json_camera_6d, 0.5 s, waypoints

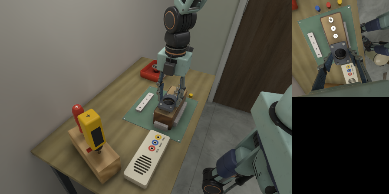R 87 5 651, -2 77 64, 89 30 -34, 57. Camera 525, 2 -77 -64
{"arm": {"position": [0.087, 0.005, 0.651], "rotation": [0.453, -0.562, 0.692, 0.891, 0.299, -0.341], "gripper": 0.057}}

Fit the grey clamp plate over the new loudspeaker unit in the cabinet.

{"arm": {"position": [0.086, 0.010, 0.656], "rotation": [0.454, -0.562, 0.692, 0.891, 0.301, -0.341], "gripper": 0.045}}
